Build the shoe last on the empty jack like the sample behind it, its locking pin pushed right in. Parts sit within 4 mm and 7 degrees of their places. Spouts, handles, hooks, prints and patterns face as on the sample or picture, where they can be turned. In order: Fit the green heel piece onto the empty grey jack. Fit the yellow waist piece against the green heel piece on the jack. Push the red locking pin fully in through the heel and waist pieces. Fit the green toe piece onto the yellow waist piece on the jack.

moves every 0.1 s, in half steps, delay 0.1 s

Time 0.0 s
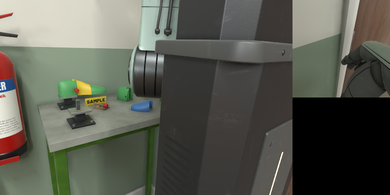C516 R561520429523587543591497458115t519487648i527625649m505626650r484626645e509513338

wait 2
Ri501500500m501500500r500488501
Ri502500500m502500500r500451492
Ri503500500m502500500r502430465
Rm502500500r503440438
Rr504472444
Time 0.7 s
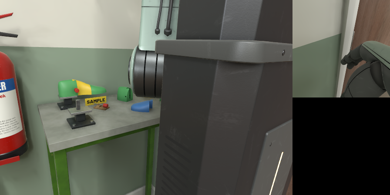C516 R561520429523587543591497458115t519487648i530625649m507626650r484563625e509513338

hold
hold
hold
B497500500
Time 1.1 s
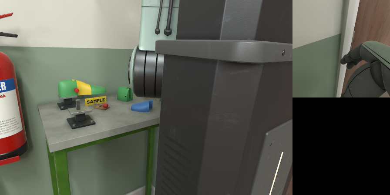C516 R561520429523587543591497458115t519487647i530625649m508626650r487549580e509513338

B488500500
B476500500
B465500500
B456500500
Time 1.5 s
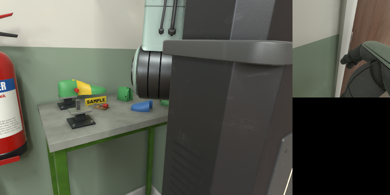C516 R566521422524587543591496458115t519487647i530625649m508626650r487549580e514513330

B449500500
B446500500
B446500500
B448500500
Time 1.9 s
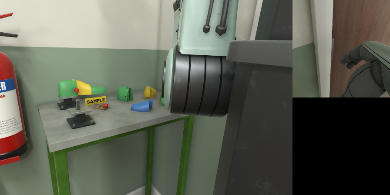C516 R578520404523587543591497458115t519487647i530625649m508626650r487549580e527513311

B452500500
B459500500
B469500500
B480500500
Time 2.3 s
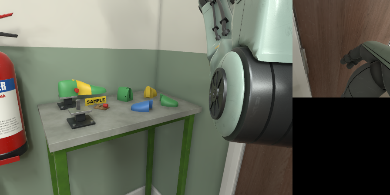C516 R591520386523587543591497458115t519487647i530625649m508626650r487549580e538513295

B491500500
hold
hold
hold
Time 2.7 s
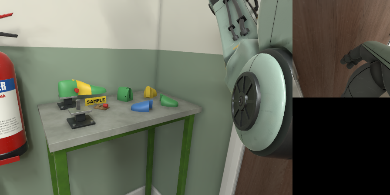C516 R591520384523587543591497458115t519487647i530625649m508626650r487549580e539513294

hold
hold
hold
hold
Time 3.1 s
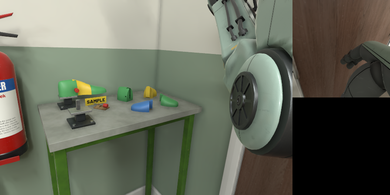C516 R592520384523587543591497458115t519487647i530625649m508626650r487549580e539513294

R482498515500492500500t500501501i500496501m500499500
R461494531502484500500t500505501i500493501m500495500
R445490542502478500500t500508501i500490500m500492500
R431488552502472500500t500510501i500490500m500490500
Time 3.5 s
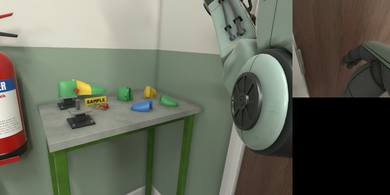C516 R586520389520587545594497465113t519489648i530619650m508623650r487549580e541513295

R422490563502468500500t500510501i500490500m500489500
R415490570504464501500t500507500i500495500m500489500
R412492572504462503500t500505499i500495500m500495500
R410496572504462503500t500503498i500496500m500495500
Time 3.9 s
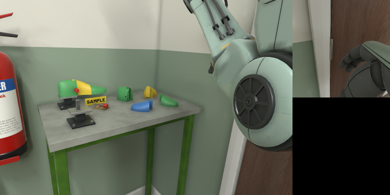C516 R565517405506586551600497493087t519502649i530608650m508609650r487549580e543514302

R410498572504462503500t500502499m500496500
R412500572502462502500t500504500m500497500
R412500574502462502500i500499500
R410500574503462505500t500509501i500496500m500496500r500500497
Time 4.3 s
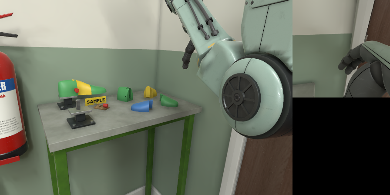C516 R544517422491585551598497521080t520506649i530605650m508605650r487549580e542515311

R410500574503462505500t500501500i501500500m500499500r499500500
R412502572504462503500
R414514572504462503500m500502500r500500501
R417528570503462505500t500499500i500501500
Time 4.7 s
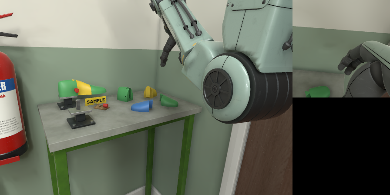C516 R524518437476584548588498548078t519507649i531604650m508604650r486549580e538515321

R423548565503464505500
R428564562501464504500
R437568555501464504500
R444564548504468503500
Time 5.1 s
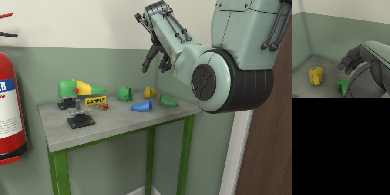C516 R508529449463584541574500568079t519507649i531605650m508605650r487549580e536514327

R453558542504474503500
R462548535502478502500
R472536528502482502500
R481526519502488502500
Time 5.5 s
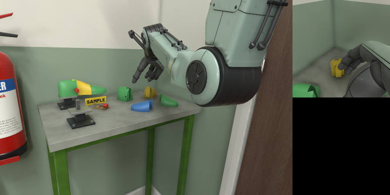C516 R497542458454583533558500582079t519507649i531605650m508605650r487549580e535513332

R490514511502494502500
hold
hold
R500500498500500500500
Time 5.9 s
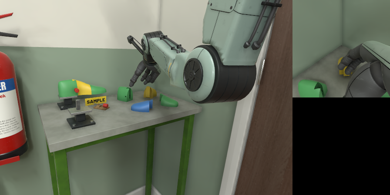C516 R496544460452582532556500583079t519507649i531605650m508605650r487549580e535513333

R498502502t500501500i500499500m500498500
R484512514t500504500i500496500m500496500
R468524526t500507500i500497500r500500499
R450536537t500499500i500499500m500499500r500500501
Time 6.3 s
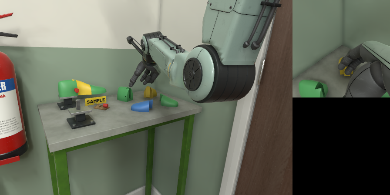C516 R492547462452582532555500583072t520510649i531602650m508602650r487549579e533512336

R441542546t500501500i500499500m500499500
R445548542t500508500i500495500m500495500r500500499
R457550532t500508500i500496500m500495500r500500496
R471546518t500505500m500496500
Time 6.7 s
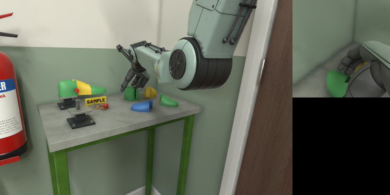C516 R482555471453582532555500583067t520515649i531599650m508601650r487549579e527508347

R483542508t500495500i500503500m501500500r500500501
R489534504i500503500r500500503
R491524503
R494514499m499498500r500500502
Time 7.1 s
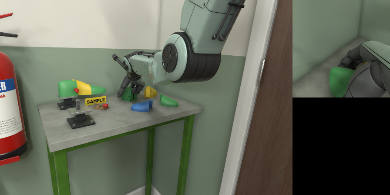C516 R478563473453582532556499583070t519513649i531601650m509603650r487549579e525507350

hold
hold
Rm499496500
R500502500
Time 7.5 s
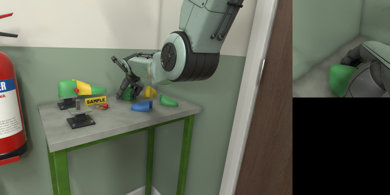C516 R478564473453582532555499583071t519512649i531601650m508602650r487549580e525507350

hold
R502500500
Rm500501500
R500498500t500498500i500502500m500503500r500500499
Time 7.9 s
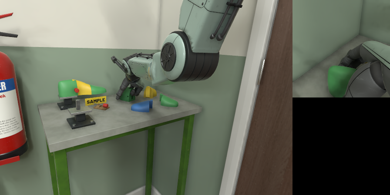C516 R478564473452582532555500583070t519512649i531601650m508600650r487549580e525507350

R502490498t500496500i500504500m500505500
R507480495
R511470494500502500500
R514462490
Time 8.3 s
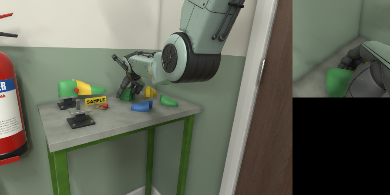C516 R479560472453582532556500583077t519508649i531605650m508604650r487549580e526507348

R525454480500502500500
R539450469498504500500
R543454466500504500500
R543464466500504500500
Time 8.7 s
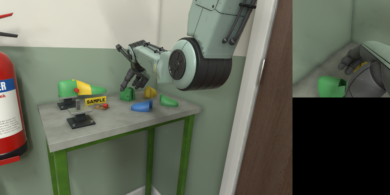C516 R487550466454582533558500581078t519508649i531605650m508605650r487549580e530510341

R537476471500504500500
R525482480
R514490490
hold
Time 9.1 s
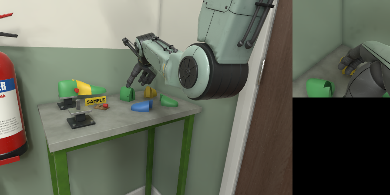C516 R493545461454582534560500580078t519508649i531605650m508605650r487549580e533512335

hold
hold
R488510514t500503500i500497500m500497500
R475524529i500499500m500498500
R466536539t501513499i499494500m500493499r500500498
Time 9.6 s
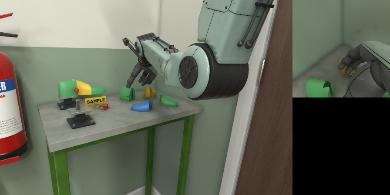C516 R490548465454582534560500580074t519510649i531603650m508603650r487549580e531511339

R461542545500498500500t500501500i500498500m500498500r500500501
R464546537t500505500i500496500m500496500r500500499
R472544526t499495500i500501500m501502500r500500501
R484538514
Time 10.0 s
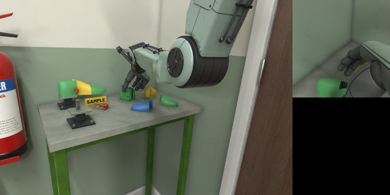C516 R483557472454582533559500581066t520515649i531600650m508599650r487549579e527508348

R491530507i500501500m500502500
R495524503
R495518503
R498512502
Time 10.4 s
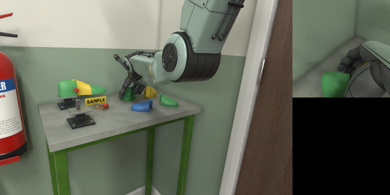C516 R481564474454582534559500581070t519511649i531601650m508601650r487549580e525507350

hold
hold
hold
Rt500504500i500497500m500497500
Rt500507500i500493500m500493500
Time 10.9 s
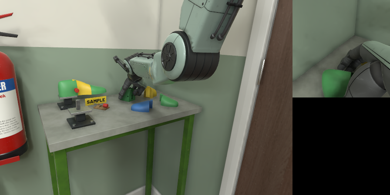C516 R481564474454582534559500581067t519513649i531599650m508600650r487549580e525507350

Rt500510500i500490500m500490500
Rt500511500i500489500m500489500
Rt500510500i500489500m500489500
Rt500497500i500489500m500489500
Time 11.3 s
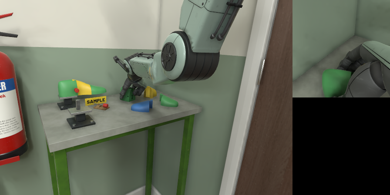C516 R481564474454582534559500581046t519522649i531586650m508589650r487549580e525507350

Ri500489500m500501500
Rt501513498i499496499m500496498r500500499
Rt502530494i499495498m500493497r500500496
Rt503540490i498490496m500485495
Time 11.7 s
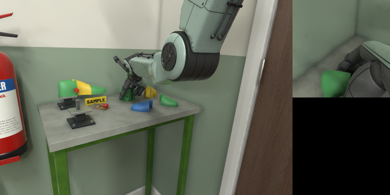C516 R481564474454582534559500581045t519522649i531584650m508587650r487549578e525507350

Rt503534491i498486496r500500496
Rt503534491i498483495m499482494r500500497
Rr500500497
Rr500500497
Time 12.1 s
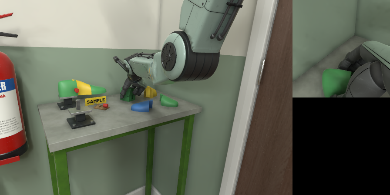C516 R481564474454582534559500581043t520523649i531584650m508587649r487549573e525507350

Rm500483495r500501497
R500486500
R500462500500498500500r500501497
R492440487500488500500
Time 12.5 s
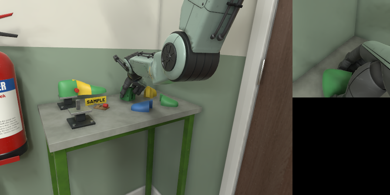C516 R480559474453582533557500582043t520523649i531584650m508587650r487550570e526507350

R482432459500474502500
R470440433500460502500i498485496r500501498
R459458411500452500500
R450470400500448500500
